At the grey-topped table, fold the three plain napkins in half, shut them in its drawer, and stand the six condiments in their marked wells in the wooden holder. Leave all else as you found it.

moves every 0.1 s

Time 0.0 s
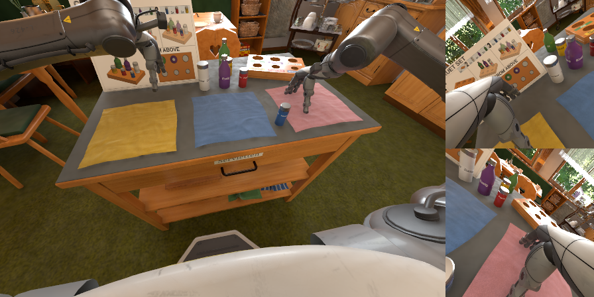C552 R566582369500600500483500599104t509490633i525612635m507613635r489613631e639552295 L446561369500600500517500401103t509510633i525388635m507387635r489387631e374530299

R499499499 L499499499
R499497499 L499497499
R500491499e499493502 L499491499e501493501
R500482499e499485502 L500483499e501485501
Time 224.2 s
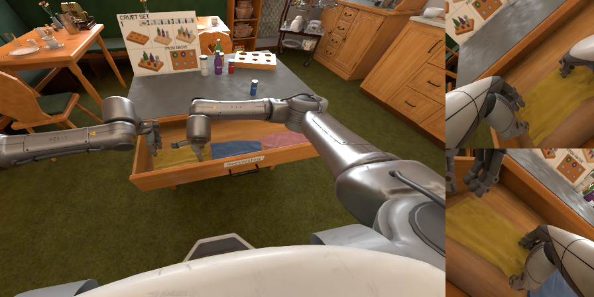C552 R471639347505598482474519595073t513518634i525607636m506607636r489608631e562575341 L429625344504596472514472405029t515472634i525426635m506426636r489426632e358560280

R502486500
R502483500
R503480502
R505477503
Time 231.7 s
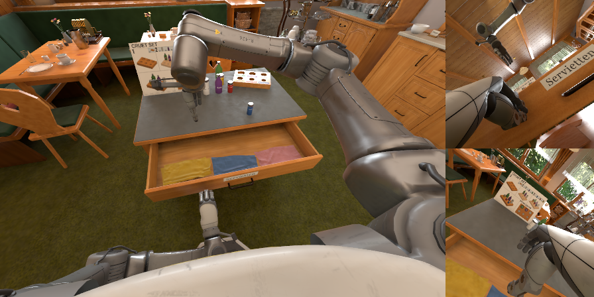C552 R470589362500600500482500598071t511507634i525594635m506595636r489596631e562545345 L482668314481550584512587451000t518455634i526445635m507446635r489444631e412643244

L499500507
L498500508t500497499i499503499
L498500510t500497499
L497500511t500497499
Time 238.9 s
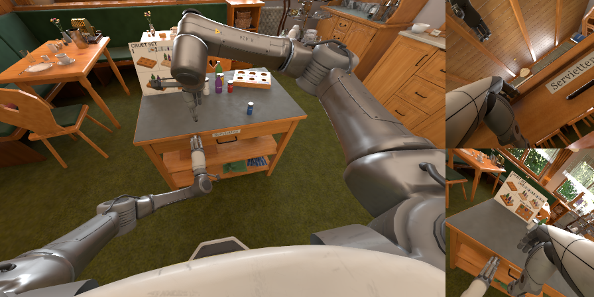C552 R470589362500600500482500598071t511507634i525594635m506595636r489596631e562545344 L465665377480543588510590458103t508512632i525387635m505379633r489388631e412629278

L482479479496503499500i500499500m501505502r500499500
L477475480495504499500t500499500i500501500m501510503
L474473481495504499500m501509503
L473473481495504499500
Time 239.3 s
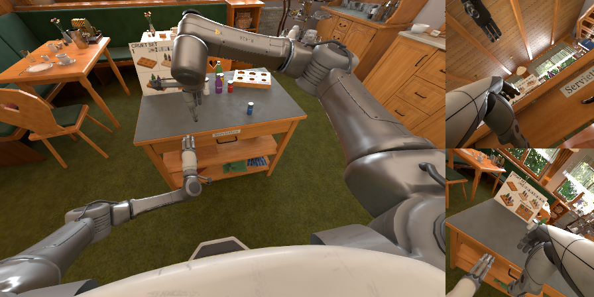C552 R470589362500600500482500598071t511507634i525594635m506595636r489596631e562545344 L457656369486550585509587451103t509511633i525387634m506385634r489387631e395624272

L473472482495505499500t500499501m500502501e456477488
L472471483495505499500e456472489
L471470484494505500500
L469469484493506500500
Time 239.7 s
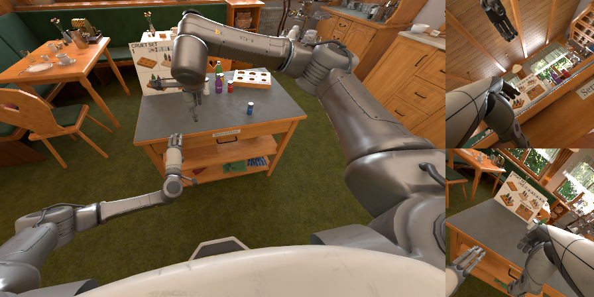C552 R470589362500600500482500598071t511507634i525594635m506595636r489596631e562545345 L445645362492557582506582443103t509510633i525387634m506387635r489387631e377614266

L467467484493507500500
L465466485493508500500e455450482
L465466485493509500500e457444481
L464466486492509500500e461440478
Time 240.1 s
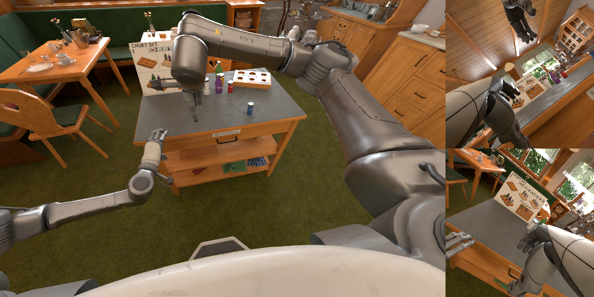C552 R471589362500600500482500598071t511507634i525594635m506595636r489596631e563545345 L431632356501566575499575434103t509510633i525387634m506387635r489387631e358594258

L465466486492508500500e466439474
L466467486492508501500e472439472
L468469487492508501500e478442471
L469472488492508501500e484446471
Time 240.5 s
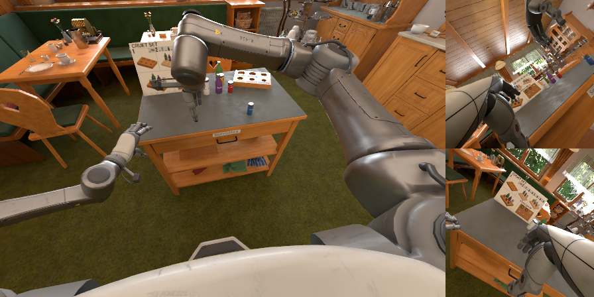C552 R471589362500600500482500598071t511507634i525594635m506595636r489596631e563545345 L417619350509574566490567426103t509510633i525387634m506387635r489387631e346569246

L471474488493508501500e489449472
L472475489493508501500
L473476489492508501500
L474476490492508502500
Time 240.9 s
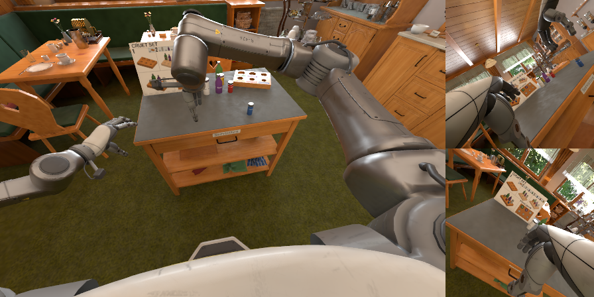C552 R471589362500600500482500598071t511507634i525594635m506595636r489596631e563545345 L406609345515581557481558421103t509510633i525387634m506387635r489387631e343549234

L476477490493508502500
L480482492495506502500
L485488494495505502500
L488490495496504501500
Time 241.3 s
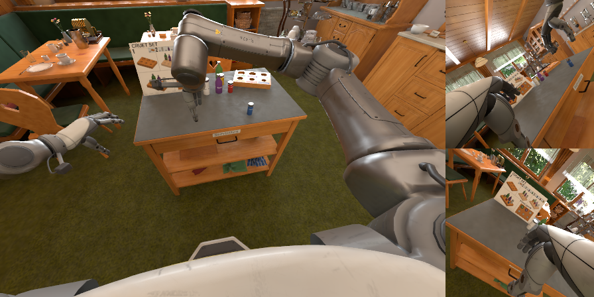C552 R471589362500600500482500598071t511507634i525594635m506595636r489596631e563545345 L397602342517586548471551419103t509510633i525387634m506387635r489387631e343543225

L486489495496504501500e499528482
L483485493495505502500e499524484
L481483493494506503500
L487487495
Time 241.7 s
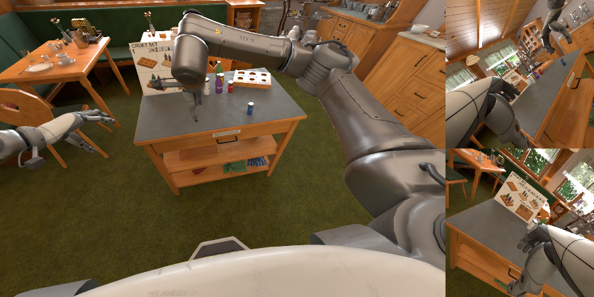C552 R471589362500600500482500598071t511507634i525594635m506595636r489596631e563545345 L390598339518590540464544417103t509510633i525387634m506387635r489387631e343551218

L496494497499502501500
hold
hold
hold
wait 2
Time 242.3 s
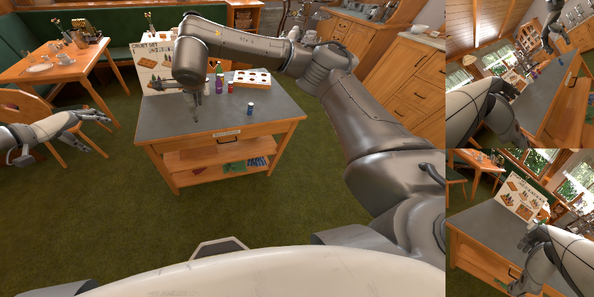C552 R471589362500600500482500598071t511507634i525594635m506595636r489596631e563545345 L389597338518591539463543418103t509510633i525387634m506387635r489387631e343552218

L502499499
hold
hold
hold
B502499500
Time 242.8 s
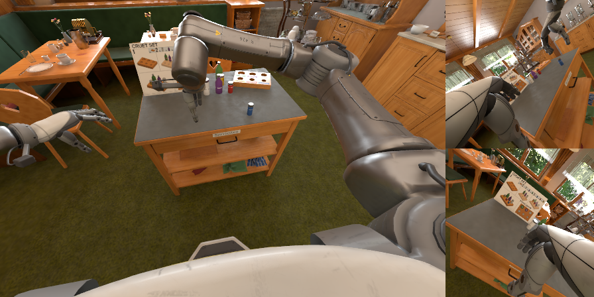C552 R471589362500600500482500598071t511507634i525594635m506595636r489596631e563545345 L389597338518590539463543418103t509510633i525387634m506387635r489387631e343552218

B506497500
B513494500
B521490500
L502499501 B529487500
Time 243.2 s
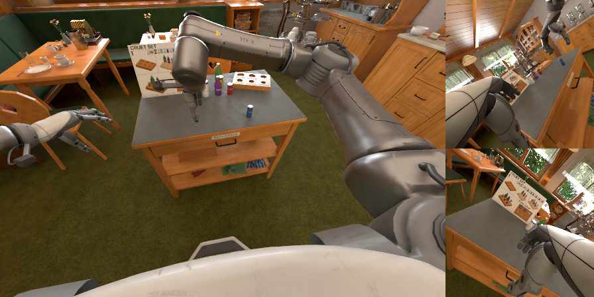C552 R471589363500600500482500598071t511507634i525594635m506595636r489596631e563545344 L389597339518590539463543418103t509510633i525387634m506387635r489387631e343552218

B535484500
B541481500
B546478500
B551476500
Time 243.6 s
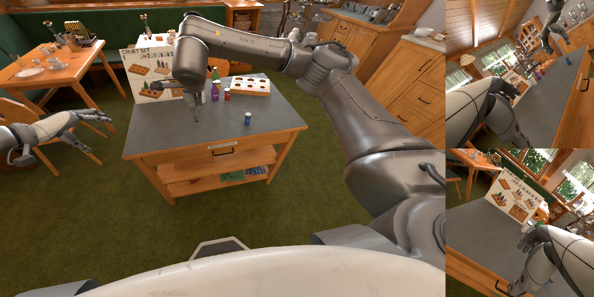C552 R471589363500600500482500598071t511507634i525594635m506595636r489596631e563545343 L389597339518590539463543418103t509510633i525387634m506387635r489387631e343551216

B554475500
B557473500
B560472500
B561472500
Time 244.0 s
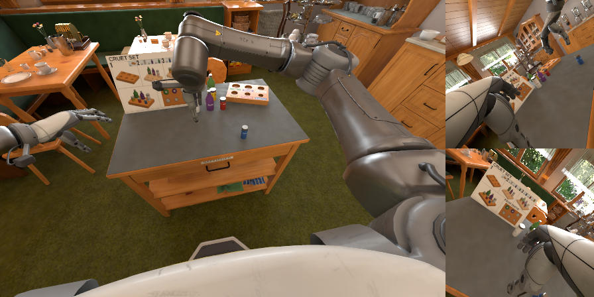C552 R471589363500600500482500598071t511507634i525594635m506595636r489596631e562545342 L389597338518590539463543418103t509510633i525387634m506387635r489387631e342551215

B560472500
B559472500
B557474500
B555475500
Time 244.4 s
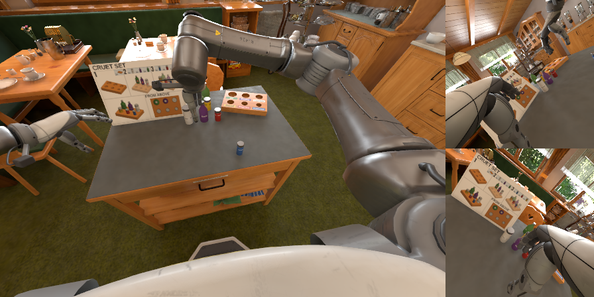C552 R471589362500600500482500598071t511507634i525594635m506595636r489596631e562545342 L389597338518591539462542418103t509510633i525387634m506387635r489387631e342551214

B551477500
B547478501
B541481500
B535483500
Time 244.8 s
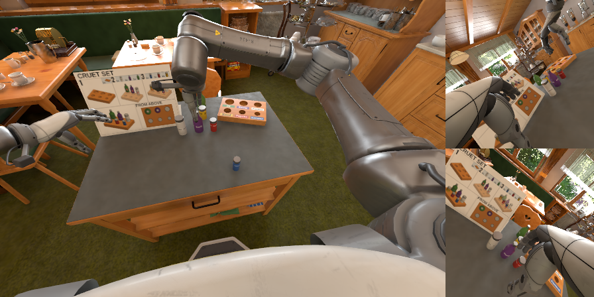C552 R471589362500600500482500598071t511507634i525594635m506595636r489596631e562545342 L389597338518591539463542418103t509510633i525387634m506387635r489387631e343551215

B528487500
B522490500
B514494500
B507497500
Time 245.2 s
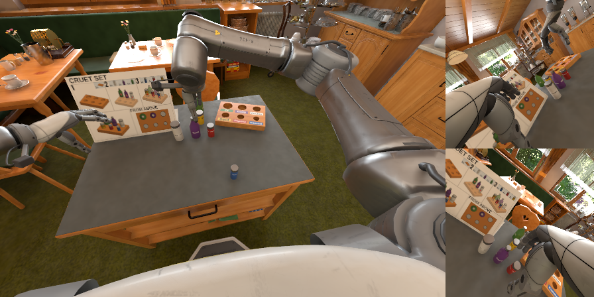C552 R471589362500600500482500598071t511507634i525594635m506595636r489596631e563545344 L389597338518591539463542418103t509510633i525387634m506387635r489387631e343551216

hold
hold
hold
hold
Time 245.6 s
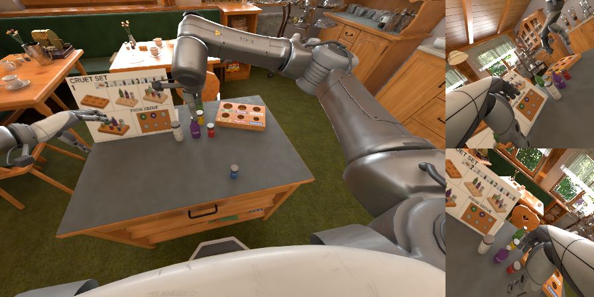C552 R471589362500600500482500598071t511507634i525594635m506595636r489596631e563545345 L389597338518590539463543418103t509510633i525387634m506387635r489387631e343551218

hold
hold
hold
R487503506i500498500m500499500r500499500
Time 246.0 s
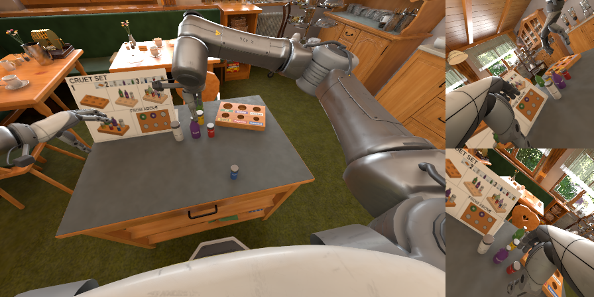C552 R470589363500600500482500598071t511507634i525594635m506595636r489596631e563545345 L389597338518590539463543418103t509510633i525387634m506387635r489387631e343551218

R474507514i500499500m500500499r500497500
R467511518t500507500i500495500m500498499
R469512517t500501500i500499500m500499500r500499500
R472512515t500501500i500498500r500499500
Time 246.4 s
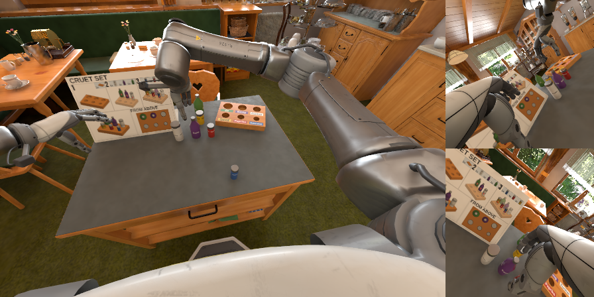C552 R458594370500600499482501598066t512510634i525591635m506593635r489593631e552547345 L389597338518591539463543418103t509510633i525387634m506387635r489387631e344551218

R475512513i500501500m500498500
R478512512t500501500
R481514511m500499500
R484515509
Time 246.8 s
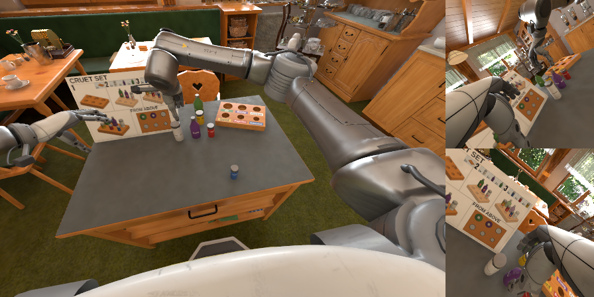C552 R448600375500600499482501598065t512510634i525592635m506592635r489592631e542550344 L389597338518591539463543418103t509510633i525387634m506387635r489387631e343551218

R487515507
R491516505
R493517504e488516497
R494519504e490516497
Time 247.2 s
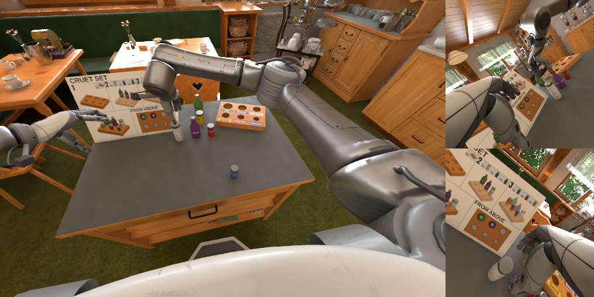C552 R444607378500600499482501598065t512510634i525592635m506592635r489592631e537554343 L389597338518590539463543418103t509510633i525387634m506387635r489387631e343551218

R495521503
R497520502
R498518500
R499517500
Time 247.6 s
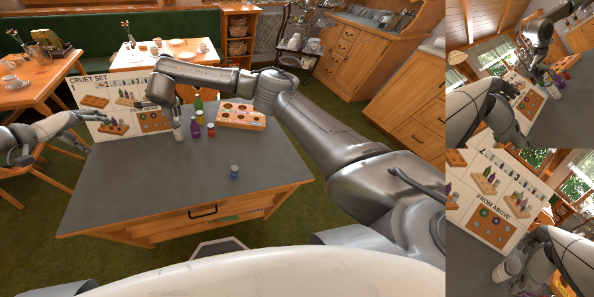C552 R442616378500600500482500598065t512510634i525592635m506592635r489592631e535559342 L389597338518590539463543418103t509510633i525387634m506387635r489387631e343551218

R501515500
R502514499
R501513499
R501513499
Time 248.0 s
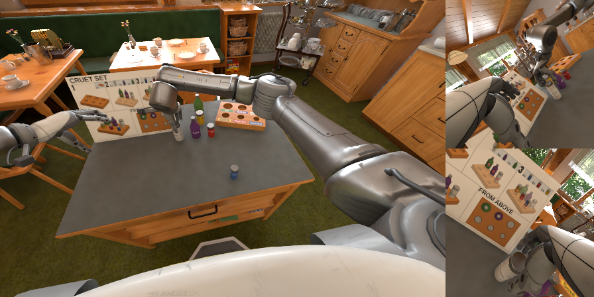C552 R442622379500600500482500598065t512510634i525592635m506592635r489592631e534562342 L389597338518590539463543418103t509510633i525387634m506387635r489387631e343551218

R501511499
R501506499
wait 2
Rt500501500i500498500m500498500r500498500
Rt501504500i500494500m500495500r500495500
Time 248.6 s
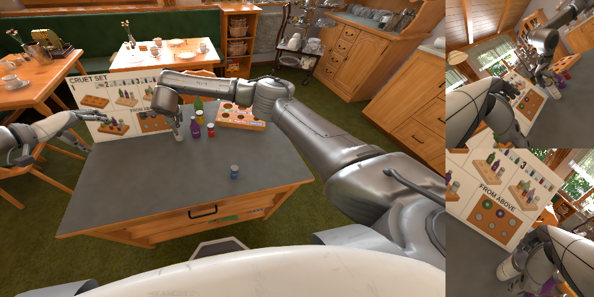C552 R442625379500600500482500598065t512510634i525591635m506591635r489592631e534564342 L389597338518590539463543418103t509510633i525387634m506387635r489387631e343551218

R502499498t501508500i500491500m500492500r500492500
Rt502510500i500490500m500490500r500490500
Rt502510500i500494500m500489500r500489500
Rt501503500i500495500m500495500r500495500
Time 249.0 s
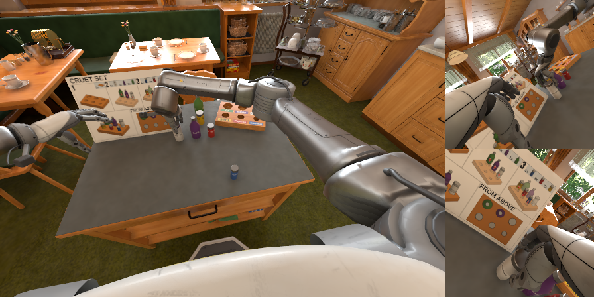C552 R442625378500600500482500598043t514521634i525581635m506580635r489580631e534564342 L389597338518590539463543418103t509510633i525387634m506387635r489387631e343551218

Rt500503500i500501500m500499500r500496500
Rt500499500i500501500m500499500
Rt500508498i500496499m500497499r500496500
Rt501516497i499490499m500494499
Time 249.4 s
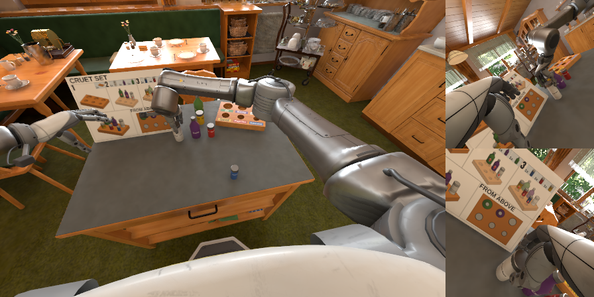C552 R442625378500600500482500598040t514523634i525579635m506579635r489576631e534564342 L389597338518590539463543418103t509510633i525387634m506387635r489387631e343551218

Rt502522495i499488498m500492498
Rt501520495
Rt501520495i499487497m500491497r500497500
Rt501517496i499488498m500491498
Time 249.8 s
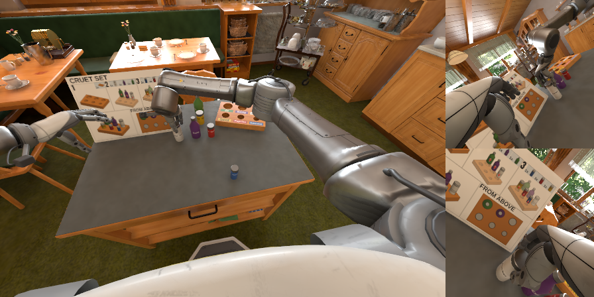C552 R442625378500600500482500598037t514525634i525578635m506578635r489573631e534564342 L389597338518590539463543418103t509510633i525387634m506387635r489387631e343551218

Rt501516497i499489498m500492498
Rt501515497i499491498
Rt500513497i499492498m500494498
Rt500511498i499494499m500495499
Rt500510498i499495499
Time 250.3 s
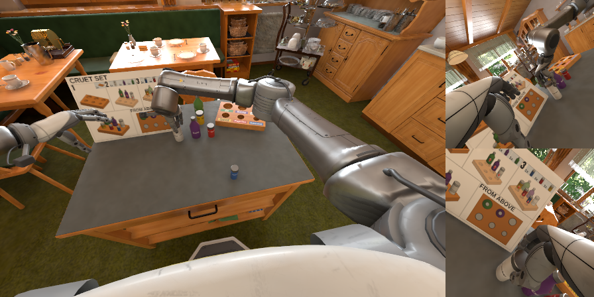C552 R442625378500600500482500598037t514524634i525578635m506578636r489571631e534564342 L389597338518590539463543418103t509510633i525387634m506387635r489387631e343551218

Rt500509498
Rt500509498
Rt500508499m500496499
Rt500510499
Rt500511498m500496499
Rt500511498
Rt500509498i500496499
R501497499t500508499
R501494499t500508499
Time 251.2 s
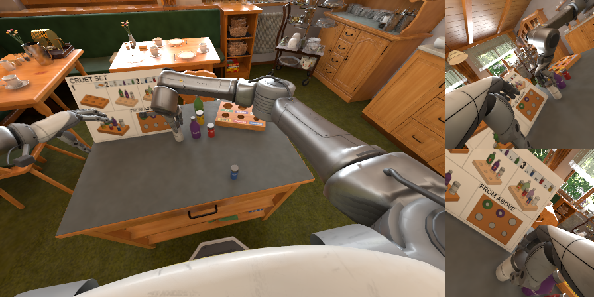C552 R442624378500600500482500598038t514523634i525578635m506577636r489571631e534564342 L389597338518590539463543418103t509510633i525387634m506387635r489387631e343551218

R501490499t500508499
R501486498t500509498
R502480497t500508499i499496500
R502474496t500507499e500491501
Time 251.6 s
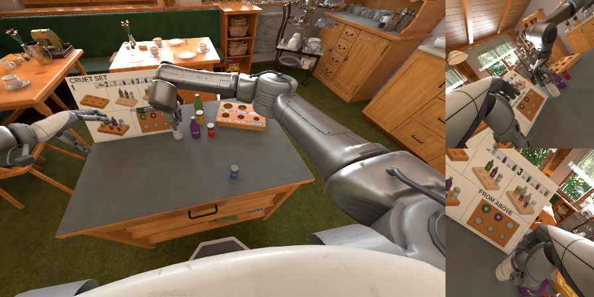C552 R442618378500600500482500598038t514523634i525578635m506577636r489571631e535561342 L389597338518590539463543418103t509510633i525387634m506387635r489387631e343551218

R503467496t500507499
R503463495t500507499i500497500
R503462495t500506499m500497499
R503465496t500505499i500498499
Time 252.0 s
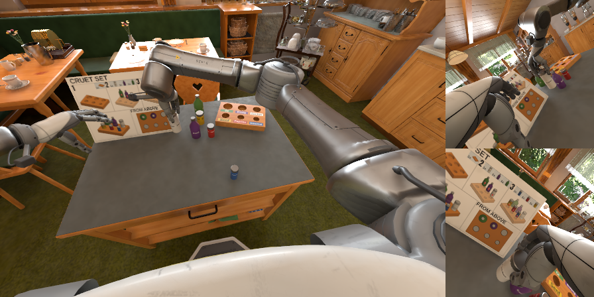C552 R443605376500600500482500598038t514523634i525578636m506577636r489571631e536554343 L389597338518590539463543418103t509510633i525387634m506387635r489387631e343551218

R506468498t500503499
R511470500500501500500t500503499i500499499m500498499
R517473502t500506499i500498500m500497499
R523475504500502500500t500511498i499496499m500496499e515491503
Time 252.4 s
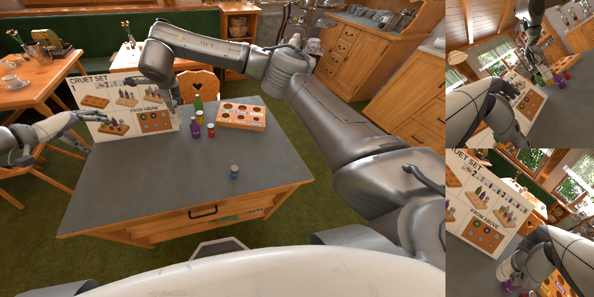C552 R448593377500600500483500598039t514523634i525578635m506577635r489571631e540547344 L389597338518590539463543418103t509510633i525387634m506387635r489387631e344551218

R527480504500502500500t501516497i499493499m500495499
R529486504500502500500t501514497
R531492507500502500500t500513498i499493499m500494499
R534497510500503499500t500511498m500494498
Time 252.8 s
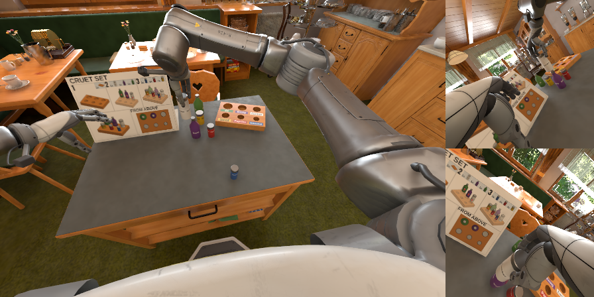C552 R459588380499600500486499599037t514524634i525578635m506578636r489571631e549544345 L389597338518590539463543418103t509510633i525387634m506387635r489387631e343551218

R538500514500504499500t500510498i499493499
R542500518500505500500t500509498i500495499m500495498
R545500522499505500500t500508499m500496499e531506499
R546500524499505500500t500508499i500496499
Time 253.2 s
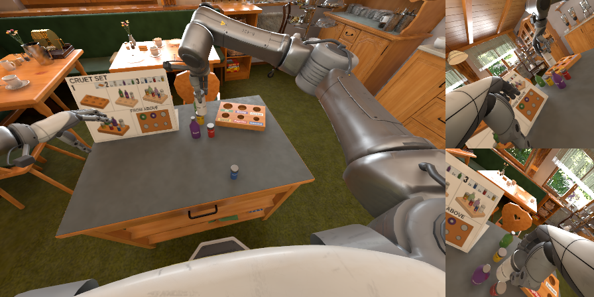C552 R476589388500600500492500600038t514523634i525577635m506577636r489571631e563545345 L389597338518590539463543418103t509510633i525387634m506387635r489387631e343551218

R545501524500505500500t500508499
R545501523501504500500t500508499i499497500
R545502522500504499500t500507499
R546504523500504500500t500507499
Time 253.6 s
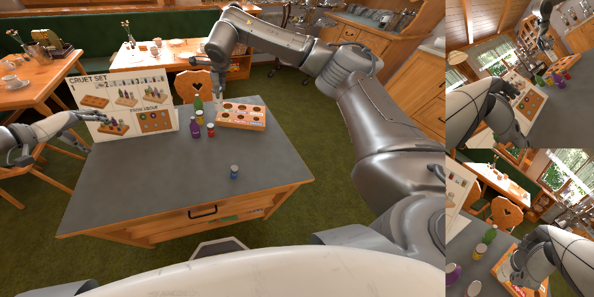C552 R494590398500600500499500600038t514523634i525578636m506577636r489571631e576546343 L389597338518590539463543418103t509510633i525387634m506387635r489387631e343551218

R547506524500505500500t500506499
R549508525501505500500t500505499i500498499m500497499
R550509526501504500500t500504499
R550510526500504500500t500504499e523510492
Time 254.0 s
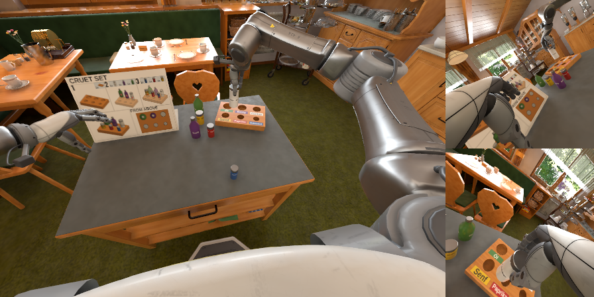C552 R514594409500600500505500600039t514522634i525577635m506577636r489571631e588547339 L389597338518590539463543418103t509510633i525387634m506387635r489387631e343551217

R549511525500504500500t500507499i499497500
R546512524500504500500t500511498i499495499m500496499
R542512522501504500500t501513498i499494499m500495499
R538512520501504500500t500512498
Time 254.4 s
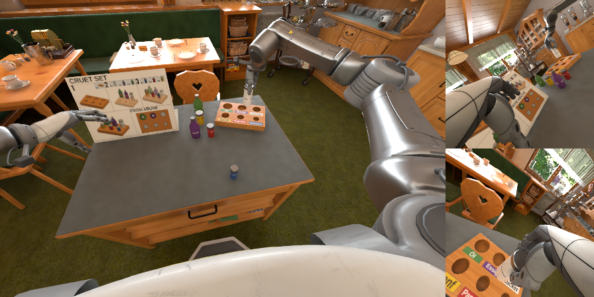C552 R531599419500600500510500599038t514523634i525577635m506577636r489571631e595551336 L389597338518590539463543418103t509510633i525387634m506387635r489387631e343552217

R532512516501503500500t500511498
R526511513500502500500t500509498i500495499
R521510511501502500500t500508498i500496499m500496498
R518510509501502500500t500507499m500496499
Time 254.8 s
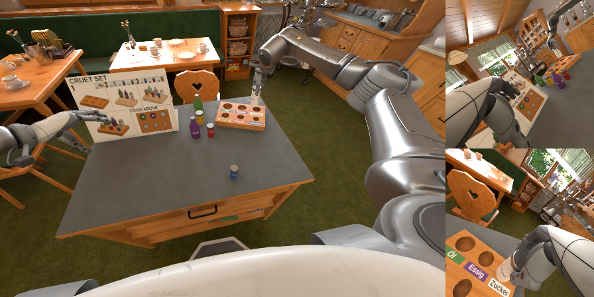C552 R541605425500600500514500599038t514523634i525577635m506577636r489571631e598553334 L389597338518591539463543418103t509510633i525387634m506387635r489387631e343552217

R515510507501502500500t500507499
R513510507500502500500t500511498i499495499
R511509506t500512498
R510509504500501500500t500511498
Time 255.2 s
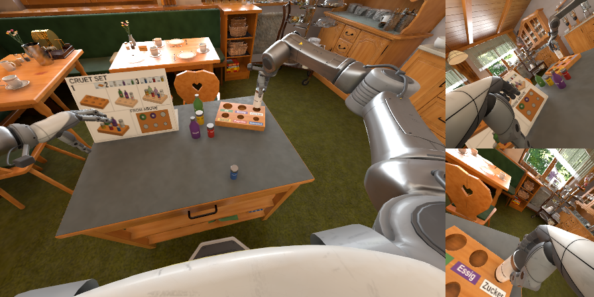C552 R546609428500600500516500599038t514523634i525577635m506577636r489571631e598555334 L389597338518591539463543418103t509510633i525387634m506387635r489387631e343552217

R508509503t500510498
R506508501t500509498
R503506500t500509498
R502505499t500509498
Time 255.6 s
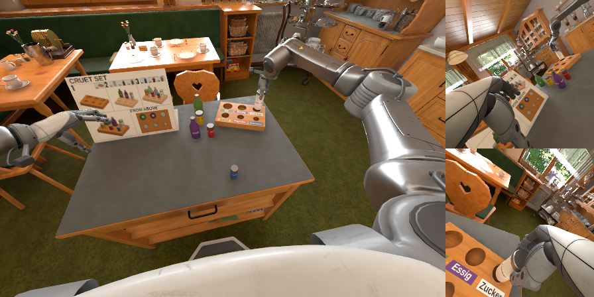C552 R548613429500600500516500599038t514523634i525577635m506577636r489571631e598557334 L389597338518591539463543418103t509510633i525387634m506387635r489387631e343552217

R500505499t500510498m500495498
R500504499t500511498
Rt500512498i500494499
Rt500512498
